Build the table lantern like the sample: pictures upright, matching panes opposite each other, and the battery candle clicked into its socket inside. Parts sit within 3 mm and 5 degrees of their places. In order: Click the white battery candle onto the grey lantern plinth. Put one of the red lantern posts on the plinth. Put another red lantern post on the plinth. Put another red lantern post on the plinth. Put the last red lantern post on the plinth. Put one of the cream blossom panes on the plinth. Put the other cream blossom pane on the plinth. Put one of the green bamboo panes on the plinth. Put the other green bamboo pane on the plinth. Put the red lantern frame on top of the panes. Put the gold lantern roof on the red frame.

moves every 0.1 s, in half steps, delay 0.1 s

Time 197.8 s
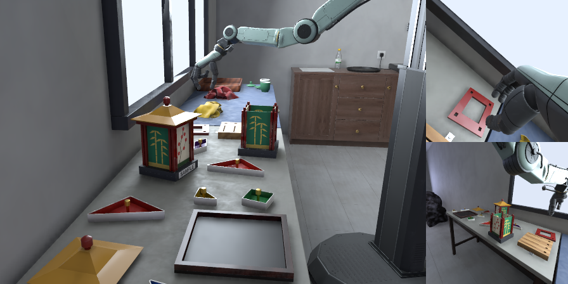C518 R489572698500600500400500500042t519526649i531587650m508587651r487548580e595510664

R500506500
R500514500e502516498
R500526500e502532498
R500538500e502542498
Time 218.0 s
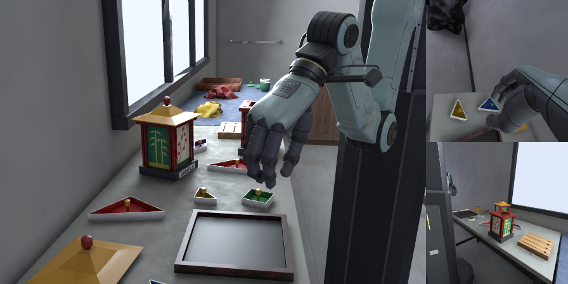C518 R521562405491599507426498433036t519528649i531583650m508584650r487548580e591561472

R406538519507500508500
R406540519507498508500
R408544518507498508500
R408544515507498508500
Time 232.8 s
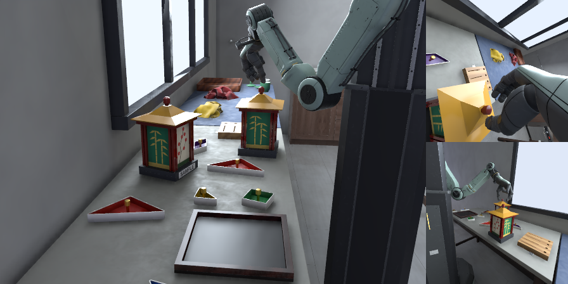C518 R539551617536592514462500593046t519522649i531587650m509588650r487549575e574549529

R440482423498500501500t500491500i499510500m500509500
R441482425r500500501
R447484431t501499500i500503500
R457488446
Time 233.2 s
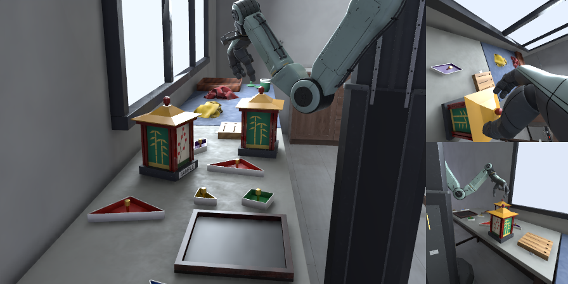C518 R526546600536592514462500593070t519511649i530600650m509600650r487548579e568549522

R469492460
R484496479
R495498496
hold
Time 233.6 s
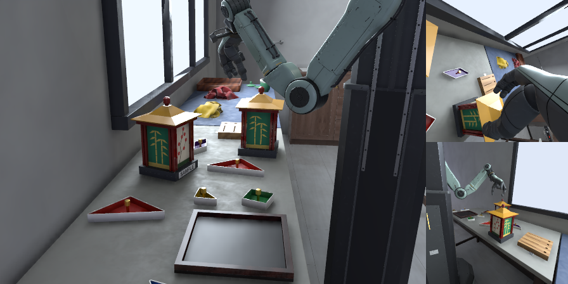C518 R519544591536592514462500593070t520511649i531601650m509600650r487549580e563549519

hold
hold
hold
hold
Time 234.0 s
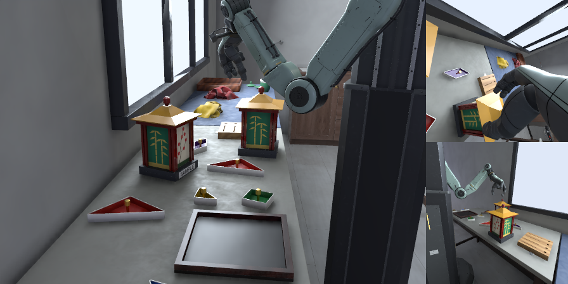C518 R519544591536592514462501593070t520511649i531601650m509600650r487549580e563549519

hold
hold
hold
hold
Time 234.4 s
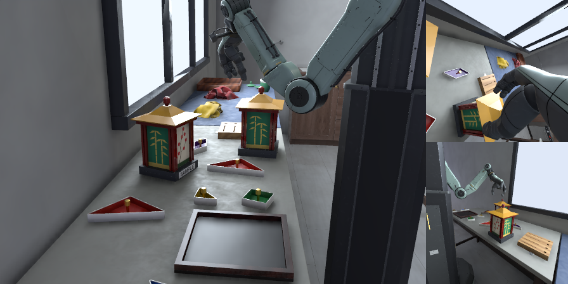C518 R519544591536592514462501593070t520511649i531601650m509600650r487549580e563549519

hold
hold
hold
hold
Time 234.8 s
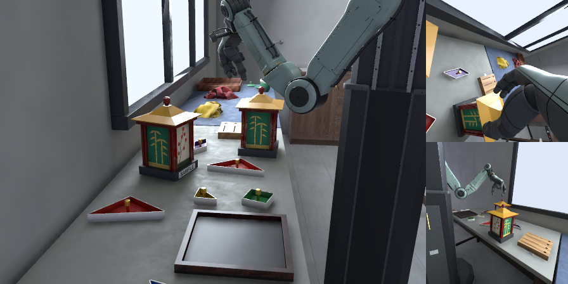C518 R519544591536592514462501593070t520511649i531601650m509600650r487549580e563549519

done
